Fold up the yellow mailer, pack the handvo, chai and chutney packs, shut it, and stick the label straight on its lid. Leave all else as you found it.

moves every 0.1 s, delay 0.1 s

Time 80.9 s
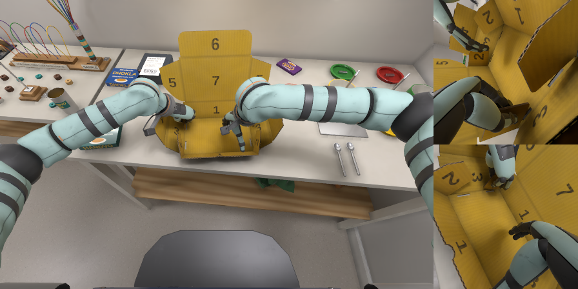C557 R514617328509596474467528590080t513481599i518597599m504598601e591561307 L474625356485592537402490483000t512468604i518458605m503457604e402581290 E500552

R497531483
R498533496 Li498514493m501504499
R499524501
R500513502
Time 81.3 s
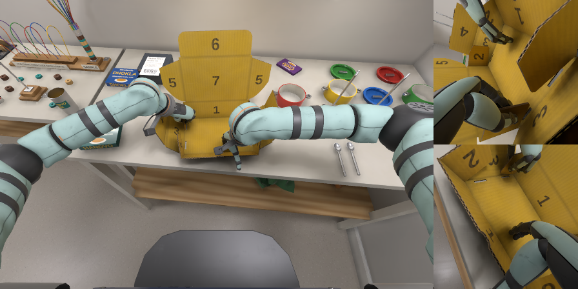C557 R513629325509595471470530590080t513481599i518597599m504596600e589568305 L474625356485592537402490483000t513468604i517458605m503457604e402581290 E500552

hold
R501506499498500499500
Rm499504500
Ri500501500m499506500
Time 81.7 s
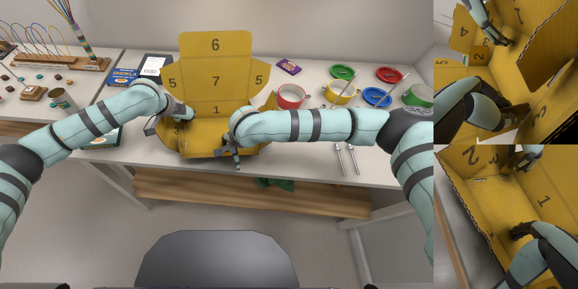C557 R513629326509596473470528591080t513481599i518598599m504595600e589569306 L474625356485592537402490483000t513468604i517458605m503457604e403581291 E500552

R501505500496499499500t500506503i500495503m499499503
R501503503493496498500t500511506i500489506m500493506
R500502505491495497500t500511505i500488506
R500503505491496497500t500509504i500488504m500494504
R500504504491497497500t500501500i500489501m500493502
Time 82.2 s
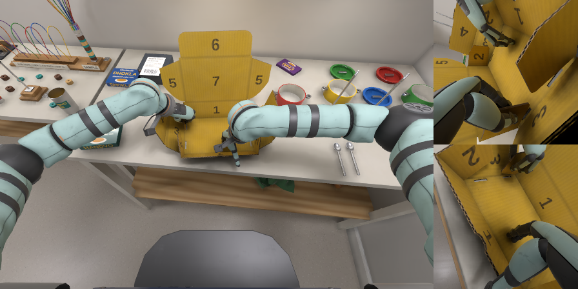C557 R512628328513594469466534588080t513487602i518588605m503589603e587567307 L474625356485592537402490483000t513468604i517458605m503457604e403581291 E500552

R499505505490497497500i500495500m500492502
R499505505489496496500i500495500m500492501
R500504504489496496500t500501500i500495500m500493501
R500505504489495495500t500504502i500497501m500498501
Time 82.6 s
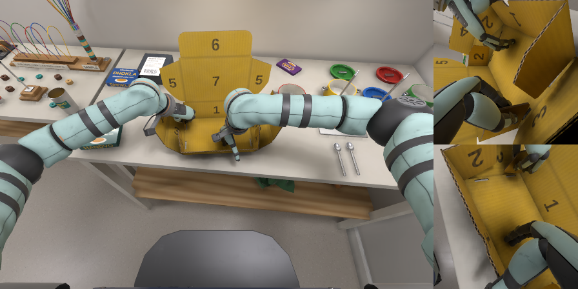C557 R512628330518590461463543583080t513487602i518579605m503581604e584566309 L474625356485592537402490483000t513468604i517458605m503457604e403581291 E500552

R499505504488494494500t500510503i500494501m500498501
R500505502490495495500t501517504i500492501m500498500
Rt501518504i500493501m500498500
Rt501521504i500489499m500493500
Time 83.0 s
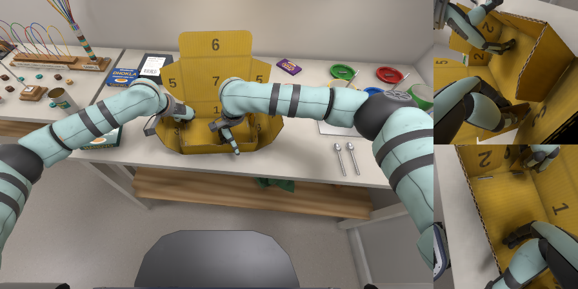C557 R511628332526583451461556573066t512493604i518571606m503574605e578564311 L474625356485592537402490483000t513468604i517458605m503457604e403581291 E500552

Rt501518502i500490498m500493500
Rt501515500i500492498m500493500
Rt500495498i500511500m500505501
Rt500493498i500516501m500509501 L499505496504499500500
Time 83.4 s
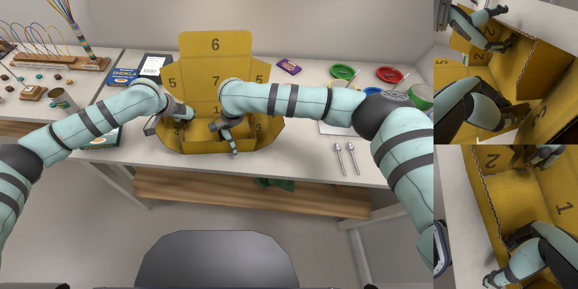C557 R511628332527582450461557572041t513510606i518560604m503567605e577565311 L474625356485592537402490483000t513468604i517458605m503457604e402581291 E500552

Rt499491498 L499509491510497500500
Ri500511500m500511500 L499508492508498501500t508479490i499513494m500504499
R500501500i500513500m500512501
Ri500514499m500512500 L500502498500500500500
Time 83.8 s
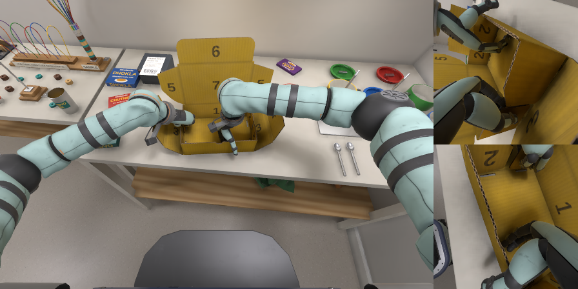C557 R512628332527582450461557572056t513500604i517568605m503570604e577564311 L473627354483587546402491480000t512468604i518458605m503457605e401584286 E500552

R500499500500500500500i501515499m500512501 L500499500500500500500
Rt500501500i501516499m500513501
Ri501515498m500512500
Rt500502500i501515498
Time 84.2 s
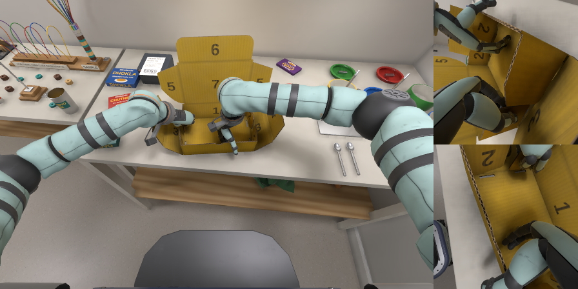C557 R511627332527583450461556573061t513500604i518572606m503575605e577564311 L473626354483587546402491480000t513468604i518458605m503456605e400584286 E500552

Ri501515498
Rt500502500 Lt508480491i498515493m501505498
R501506500 L500503497500499500500
R501509500498500499500i501514497 L500505495502499499500
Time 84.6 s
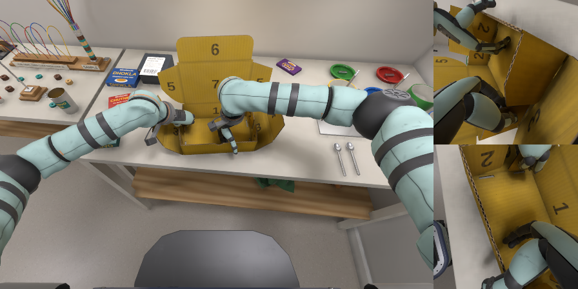C557 R511627332527583451461556573062t513502604i518575606m503578605e578564311 L473626354483587546402491480000t513468604i518458605m503456605e400585286 E500552

R502510499497500499500t499501501m500508501 L501507495508500500500
Ri500516497m500508501 L501507496514500501500
L500506497518500501500
Ri500517497 L500507497519500501500
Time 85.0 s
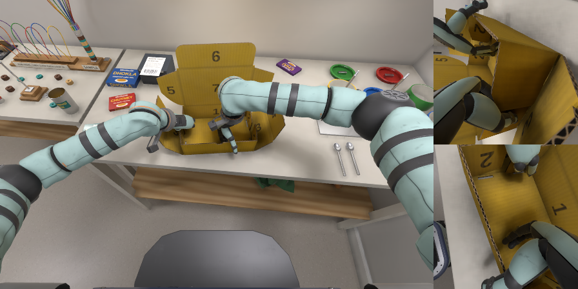C557 R511628333526583451460556573062t512500604i518573605m503576604e577565311 L473628354482578559403494478000t513468604i518458605m504456605e400591280 E500552

Rt500504501i500518497 L501508497519500501500
L500508498518500501500
Ri500519497m500509502 L500508498513499501500t503481492i498513494m500507496
Rt500504500 L500510499507499501500
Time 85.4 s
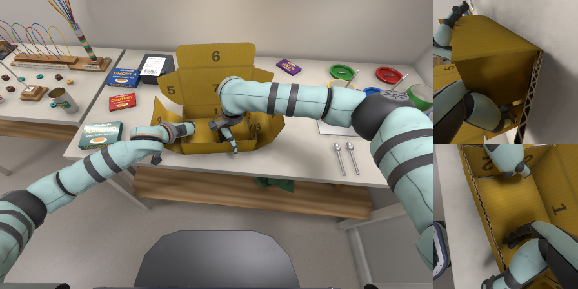C557 R511628333526583451460556573060t512502605i518574605m503577604e577565312 L473628354481560578403499477000t512468604i518458605m504456606e401600272 E500552

R502509499497500498500i500520496
R502509498
R502500497i500521495
R503487495t501501500m501508502 L499510499
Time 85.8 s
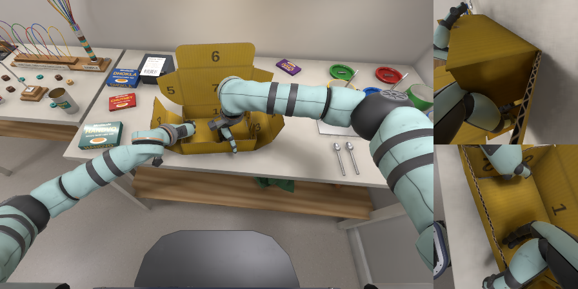C557 R511627333527583451460556573059t512504605i518575606m503578605e577564312 L473628354481560577403499477000t511468604i520459605m503457605e401600272 E500552

R505470496t501499500
R508454498t500498500i500498501m500497500
R516451500i500486504m499493499
R523456501t500498500i500484504m499493499
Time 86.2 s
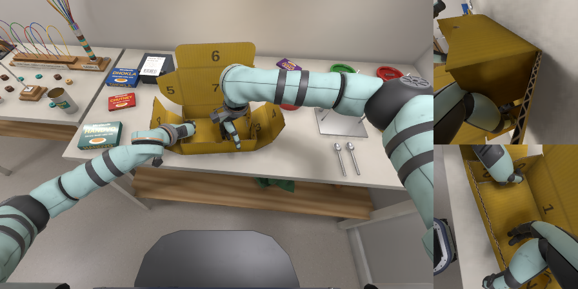C557 R514613331527582449461557572070t513504605i518591603m504582607e583552312 L474628353481560577403499477000t511469604i520460605m503457605e401600271 E500552

R518471501
R507488500i500495500m500498499
hold
R499499500
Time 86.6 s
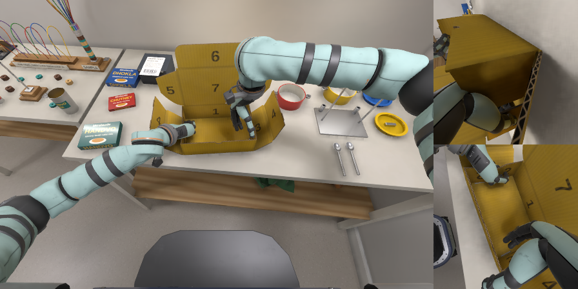C557 R520604331527582449461558572062t513502605i518577605m503577605e587547311 L473628353481560577403499477000t511469604i520460605m503457605e401600271 E500552

hold
R500499500t500499500i500501500m500501500
R506497504
R513494509
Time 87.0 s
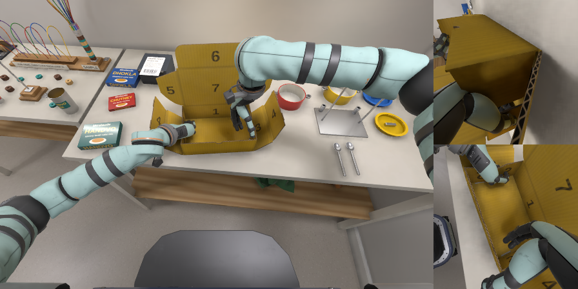C557 R522603332528581449461558572063t513502605i518577605m503577605e588547311 L474628353481560577403499477000t511469604i520460605m503457605e401600271 E500552

R516492511
R517492512
R516492511503497504500
R516492511507493509500
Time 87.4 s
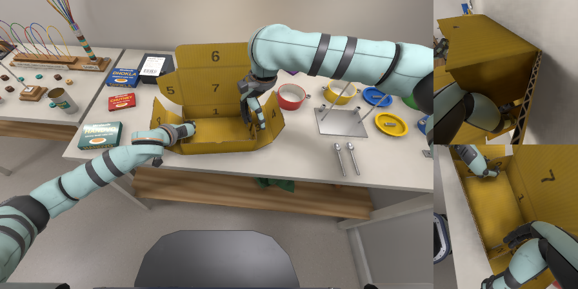C557 R528601336527582449460557572063t513501605i518577605m503577605e591546309 L473628353481560577403499477000t511469604i520460605m503457605e401600271 E500552

R518491510510491511500
R518491510511491511500
R517492510511490512500
R517492510510490512500e524516480
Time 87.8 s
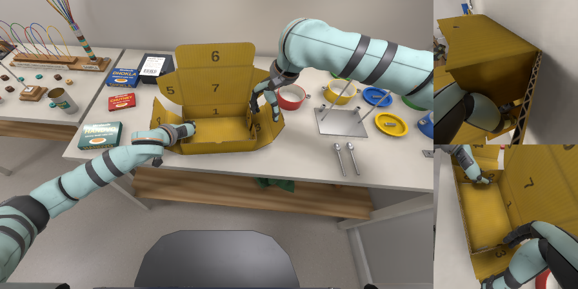C557 R536597342516593468440535572063t513501605i518577605m503577605e605550301 L473628353481560577403499477000t511469604i520460605m503457605e401600271 E500552

R517492510510490512500
R518493510510490512500
R518494509510490512500
R519494508511491512500
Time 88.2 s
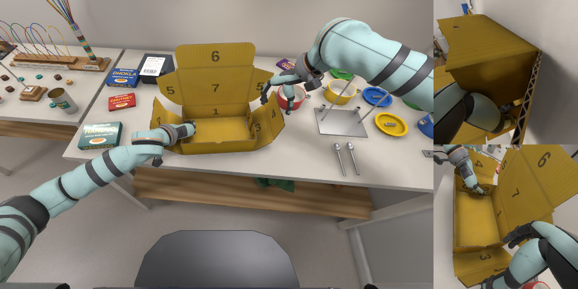C557 R544594347502599484425512565063t513501605i518577605m503577605e615557291 L473628353481560577403499477000t511469604i520460605m503457605e401600271 E500552

R520496506511491512500
R521498503510490512500
R521501501510490512500
R521504498511490512500
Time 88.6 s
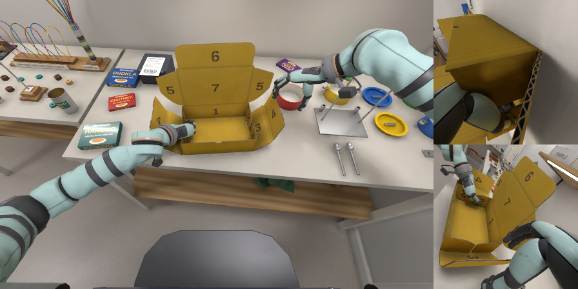C557 R553593349484599499416487553063t513501605i518577605m503577605e622563281 L473628353481560577403499477000t511469604i520460605m503457605e401600271 E500552

R519508496511490512500
R517512496510490512500
R513516496510490512500
R509519497510490511500
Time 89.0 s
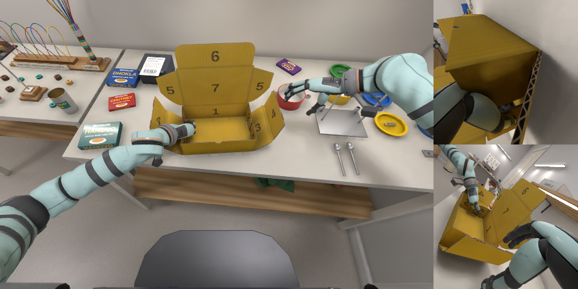C557 R560598348464593510414463536063t513501605i518577605m503577605e624574271 L473628353481560577403499477000t511469604i520460605m503457605e401600271 E500552

R505520498508493508500
R502521499504496505500
R500521500502498502500
R499521500
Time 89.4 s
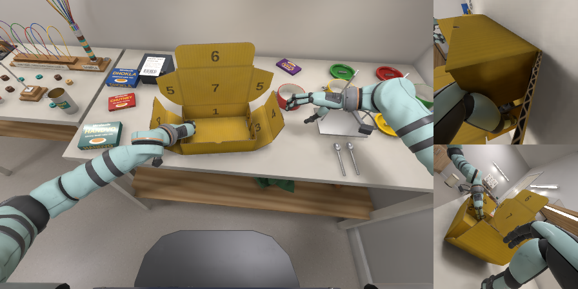C557 R562607348455588514416453527063t513501605i518577605m503577605e621582269 L473628353481560577403499477000t511469604i520460605m503457605e401600271 E500552

R498520500
R498519500
R492511500500499499500
R482500501499497498500
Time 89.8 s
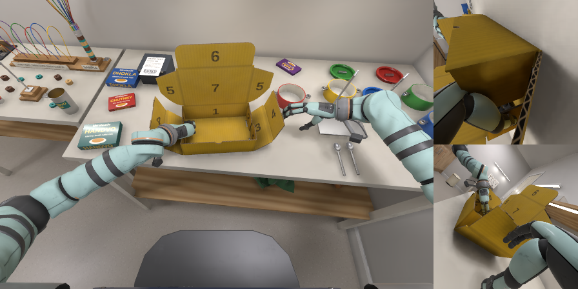C557 R560616348455588514416453526063t513501605i518577605m503577605e617587268 L473628353480560577403499476000t511469604i520460605m503458605e401600271 E500552

R472488504499492497500
R465480507499487496500
R461481508499484495500
R458486508499483494500
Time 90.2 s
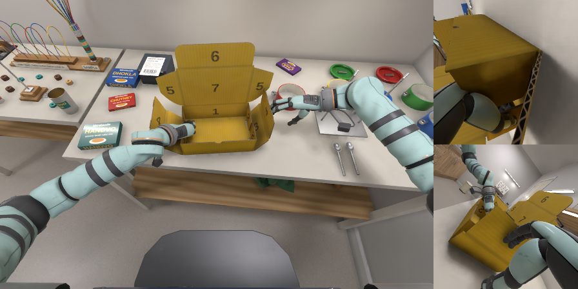C557 R547610350459591506410458511063t513501605i518577605m503577605e612584281 L473628353480560577403499476000t511469604i520460605m503458605e401600271 E500552

R457493505499486494500
R457501502500492495500
R464510500500496496500i500502500
R473518499500499496500
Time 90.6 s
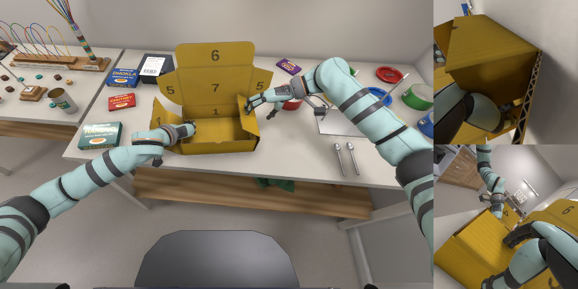C557 R530610351465594499406465498063t513501605i518577605m503577605e601583292 L473628353480560577403499476000t511469604i520460605m503458605e401600271 E500552

R482523499i500502500
R489524499i500501500
R495522500i500499500m500501501
R500517500i500499500
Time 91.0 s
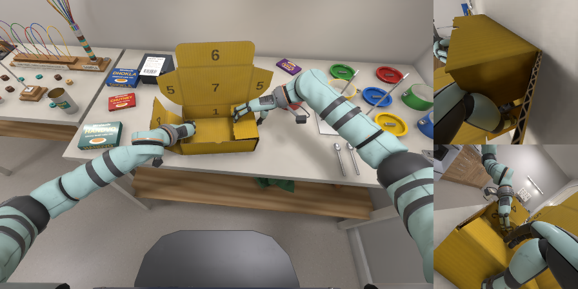C557 R525620351467594499406467498064t513501605i518578605m503578605e596587291 L473628353481560577403499476000t511469604i520460605m503458605e401600271 E500552

R502510500
R500504500
Rm501500500
hold
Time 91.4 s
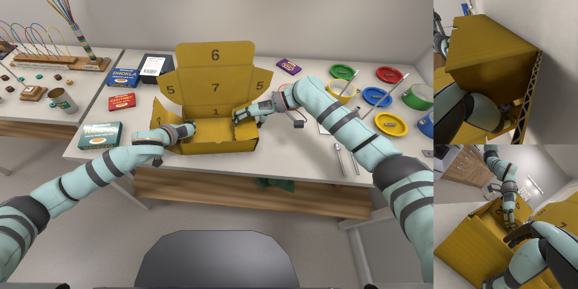C557 R525623351467594499406467498064t513501605i518578605m504578605e596588291 L473628353481560577403499476000t511469604i520460605m503458605e401600271 E500552

R499500501500500499500 Lt505478491
R498498503500500498500t500504500 L499505499503500500500t506468484i495518490m501509495
R497497505500500496500 L500500499500500500500t506467482i495519489m501510494
R499501504500500493500m499500500 L500499499501500500500
R501506501500500490500t500501500 L500499499502500500500t507468482i497520488
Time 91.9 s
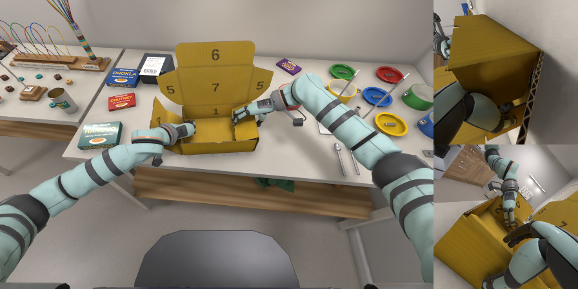C557 R525623352471596499404471498061t513504605i518578605m504578605e595586292 L474628352480562576403498476000t510468604i518459605m504457605e401599271 E500552

R502509499501500487500t500506500i500495501m499497500
R503509499501500485500
R502507499500500486500t500506500i500494500
R501504499500500488500t500504500i500495500m500497500
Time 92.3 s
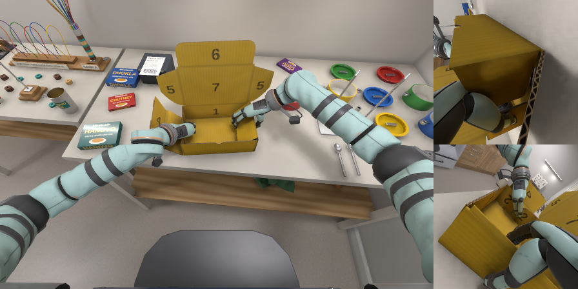C557 R526627352491600500400491498054t513509605i518574606m503576605e594583295 L474628352480561576403499476000t511468604i517459605m506458605e401599270 E500552

R501502499500500489500t500504500i500495500m500496500
R502502499500500490500t500506500i500493500m500495500
R502501499500500492500t500507499i500492499m500495499
R503500499500500495500t500508499i500492499m500495499
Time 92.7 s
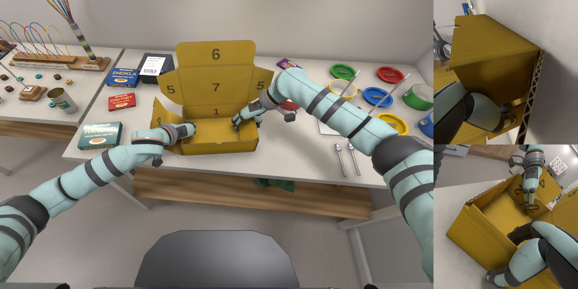C557 R527629352506600500400506498045t513514605i518571606m503572605e593580298 L474628352481561577403499476000t511468604i517459605m506458605e401599270 E500552

R504500498500500502500t500508498i500490499m500494499
R505500498500500510500t500508499i499489499m500493500 Lm498511493
R506500499500500515500t500508498i499487498m500492499
R507499500500500517500t500509498i499488498m500492499
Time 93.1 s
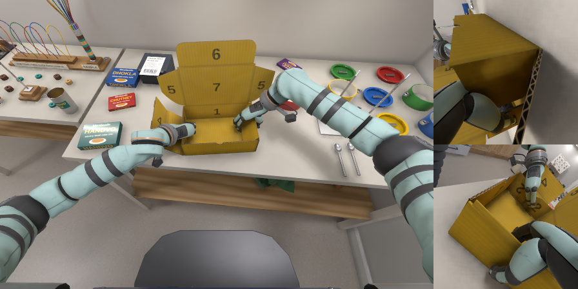C557 R529629351500600500400500498033t513521603i518566605m503567605e595582295 L474628352481561577403499476000t511468604i517459605m505457605e401599270 E500552

R506499499500500515500t501510498i500487498m500493499
R505499499500500513500t501510498i500487498m500493499
R504498499500501509500t501510498i500487498m501493498
Rt501512497i500486497m501492498
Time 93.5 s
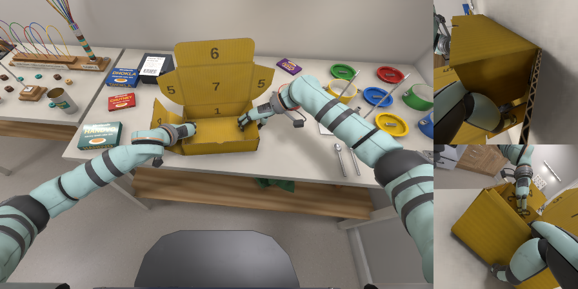C557 R530630351480598499402480497029t513522603i518564605m503565606e596587291 L474628352481561577403499477000t511467604i518459605m505457605e401599270 E500552

Rt502515496i499485497m500491498
Rt502516495i499484496
Rt502518495i499484496m500491498
Rt502519494i500484496
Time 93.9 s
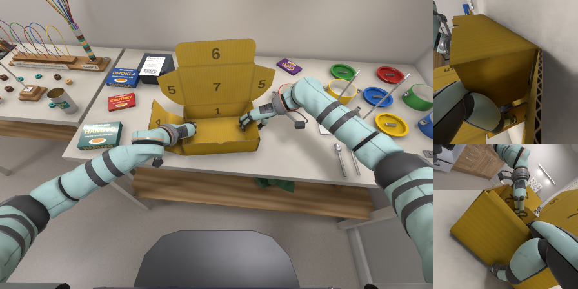C557 R530629351479598499402479498025t513523603i517560605m503562605e596587291 L474628352481561577403499477000t511467604i518459605m505457605e401599270 E500552

Rt503520494m500492498
Rt503522492i500483495m500491497
Rt503523491m500491497
Rt503524491i499482494m501491497
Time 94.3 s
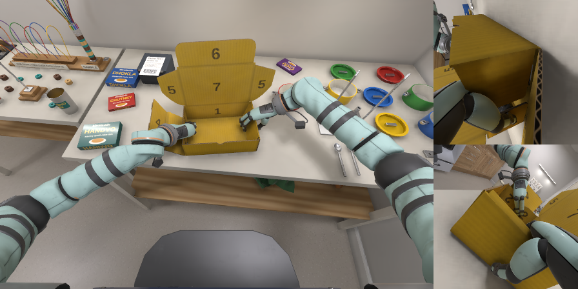C557 R530630351479598499402479498020t513525603i518557605m503559605e596587291 L474628352481561577403499477000t511467604i518459605m505457605e401599270 E500552

Rt503525490m501491497
Rt503526489i499482493m500491497
Rt504527488i499482493m500491497
hold
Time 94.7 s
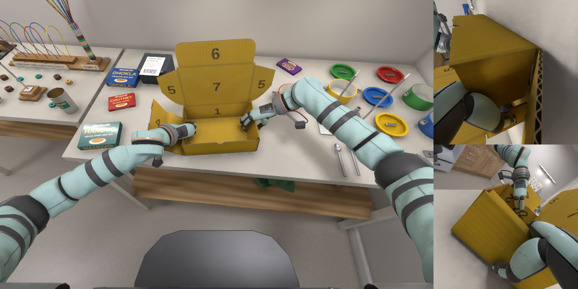C557 R530630351479598500402479498017t513526603i518555605m503557605e597587291 L474628352481561577403499477000t511468604i518459605m505457605e401599270 E500552

Rt504528488i499482493 Lt506469483
Rt504529487i499481493m500491497
hold
Rt503520493i499488496m500495498
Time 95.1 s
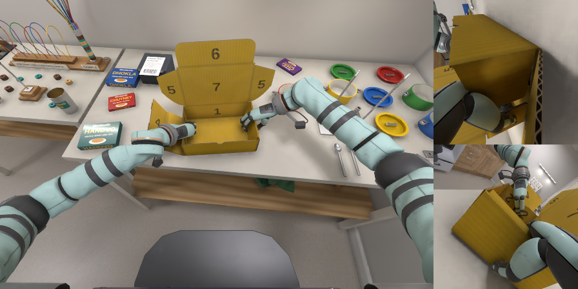C557 R530630351479598500402479498014t513527603i519553605m503555605e597587291 L474628352481561577403499477000t511468604i517459605m505457605e401599270 E500552

Rt500504499i499498499m500500499
Rt500499500i500502500m500502500
Rt500498500i500502500m500502500
Ri500502500m500502500
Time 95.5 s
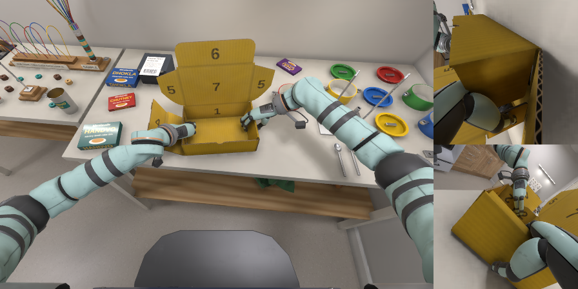C557 R530629351479598500402479498019t513525604i518556605m503557605e597587291 L474628352481561577403499476000t511468604i517459605m505457605e401599270 E500552

Rt500498500i500502500m500502500
Rt500492500i500506500m500506500
Rt500489500i499509499m501509499
Rt500491500i499509499m501509499
